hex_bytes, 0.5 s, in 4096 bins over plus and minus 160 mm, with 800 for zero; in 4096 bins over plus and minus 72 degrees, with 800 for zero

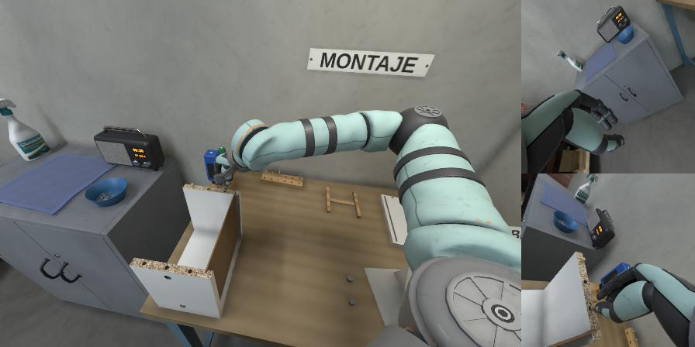R -84 349 407, -9 99 7, -57 -11 81, 1, tips 13 34 104, 20 48 105, 5 46 105. L -744 337 -109, -1 100 -1, 19 -1 -98, 16, tips 12 -25 105, 20 -54 105, 5 -54 105. Base. Head -30 35. Camera 584, 2 61 79, 100 -3 0

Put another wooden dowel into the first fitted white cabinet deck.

800807842800800800FFF800800800800800800800800800800800800800800800CCC800800800800800800800800800800800800800800
